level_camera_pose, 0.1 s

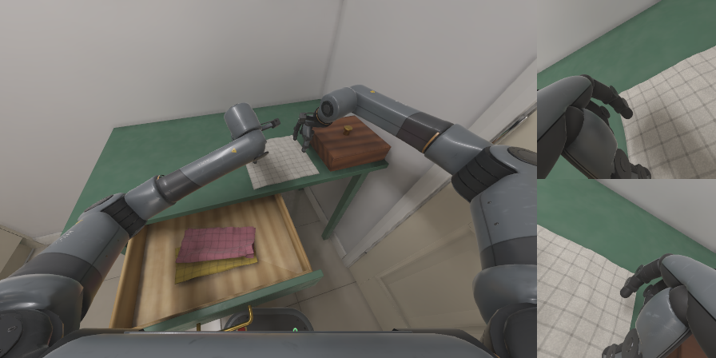R 125 427 562, -13 99 -7, -19 4 98, 41, tips 16 7 123, 27 85 125, 6 44 75, -13 40 67. L -65 428 500, 14 99 3, 42 -3 -91, 40, tips 17 -8 124, 27 -85 125, 6 -44 75, -13 -40 67. Base. Head 0 49. Camera 1285, 0 75 66, 100 0 0
R531607390487599493481504598041t500500500i500500500m500500500r500500500 L484607375514599503542497409040t500500500i500500500m500500500r500500500 B500500500 E500500

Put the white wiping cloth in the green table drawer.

R531610391487599494481504598040 L483610375514599503542497409040
